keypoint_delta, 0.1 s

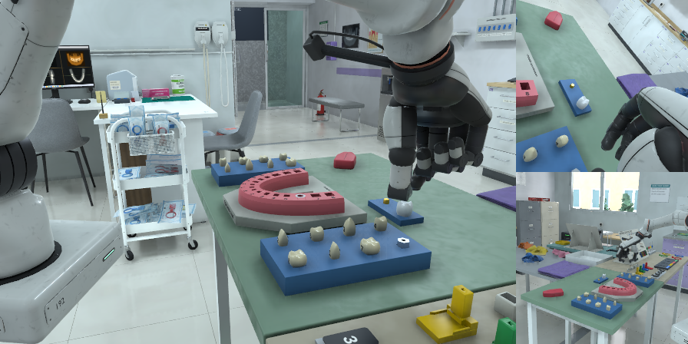R 215 193 518, 0 100 0, 64 0 77, 14, tips 24 41 155, 24 92 156, 9 62 105, -14 57 94, -30 56 85. Base. Camera 301, -1 28 96, 100 2 0

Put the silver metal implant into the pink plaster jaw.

R500519500503500504497500497t500500500i500500500m500500500r500500500l501500499
